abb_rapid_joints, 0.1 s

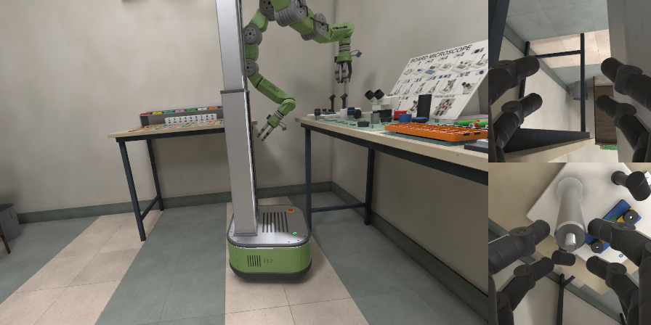R joints -47 38 26 36 137 124 -49, 475 226 1020, 0 0 -100, -60 -80 0, 30, tips 18 -23 146, 18 23 147, -18 23 147, -18 -23 147. L joints -9 -42 20 74 144 115 -126, -11 205 731, -67 7 -74, -11 -99 0, 50, tips 18 33 147, 18 -33 147, -18 -33 147, -18 33 147. Torso joints 843. Base. Camera 47 -1208 943, -13 96 -26, 99 11 -8
T_ROB_R: MoveAbsJ [-47.0,38.2,25.7,36.2,136.7,124.2,-49.2], vmax, fine, tool0;
T_ROB_R: g_MoveTo 30.2;
T_ROB_R: Set_thumb [18.5,-23.2,146.4];
T_ROB_R: Set_index [18.4,22.9,146.8];
T_ROB_R: Set_middle [-18.4,22.6,146.6];
T_ROB_R: Set_ring [-18.4,-22.7,146.6];
T_ROB_L: MoveAbsJ [-9.2,-42.0,20.2,73.6,143.5,115.4,-125.8], vmax, fine, tool0;
T_ROB_L: g_MoveTo 49.8;
T_ROB_L: Set_thumb [18.4,33.0,146.5];
T_ROB_L: Set_index [18.4,-32.8,146.9];
T_ROB_L: Set_middle [-18.4,-32.8,146.9];
T_ROB_L: Set_ring [-18.4,32.8,146.9];
Set_torso [842.5];
Set_base [0.0,0.0,0.0];

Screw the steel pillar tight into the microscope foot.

T_ROB_R: MoveAbsJ [-46.7,34.0,31.8,34.3,136.5,124.4,-78.7], vmax, fine, tool0;
T_ROB_R: g_MoveTo 29.7;
T_ROB_R: Set_thumb [18.4,-23.9,146.8];
T_ROB_R: Set_index [18.4,22.6,146.7];
T_ROB_R: Set_middle [-18.4,22.9,146.7];
T_ROB_R: Set_ring [-18.4,-23.1,146.9];
T_ROB_L: g_MoveTo 50.2;
T_ROB_L: Set_thumb [18.4,32.9,146.5];
T_ROB_L: Set_index [18.4,-33.1,147.0];
T_ROB_L: Set_middle [-18.4,-33.1,147.0];
T_ROB_L: Set_ring [-18.4,33.1,147.0];
